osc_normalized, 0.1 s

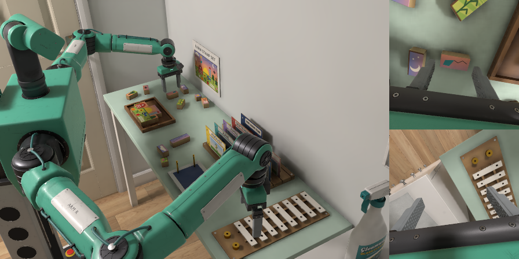R 600 -399 221, 0 0 -100, 0 100 0, 110. L 491 648 56, 1 0 -100, -94 -34 -1, 65. Base. Camera 393 -1112 1004, 9 82 -57, 99 -15 -6

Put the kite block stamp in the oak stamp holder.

[0.000, 0.000, 0.000, 0.000, 0.000, 0.000, -1.00, -0.002, -0.002, -0.031, 0.000, 0.000, 0.000, -0.19, 0.000, 0.000, 0.000]
